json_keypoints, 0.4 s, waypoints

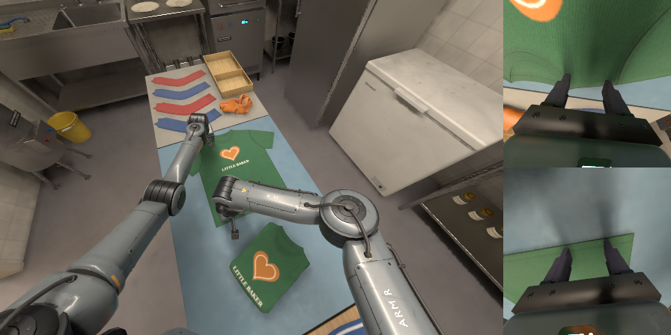R 371 147 21, 6 5 -100, -65 76 0, 60. L 705 428 22, 22 19 -96, -64 77 0, 60. Base. Head 17 60. Camera 224 20 743, 48 15 -87, 30 -95 0
{"right": {"points": [363.6, 140.9, 140.2, 397.1, 116.9, 20.6, 345.4, 178.0, 20.6]}, "left": {"points": [678.5, 406.2, 136.4, 679.6, 459.1, 21.5, 731.0, 397.7, 21.6]}, "base": [0.0, 0.0, 0.000], "head": [0.302, 1.049]}

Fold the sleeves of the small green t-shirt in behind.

{"right": {"points": [363.6, 140.8, 136.2, 397.1, 116.9, 16.6, 345.4, 178.0, 16.6]}, "left": {"points": [680.3, 406.8, 130.4, 681.5, 459.7, 15.5, 732.9, 398.3, 15.6]}}
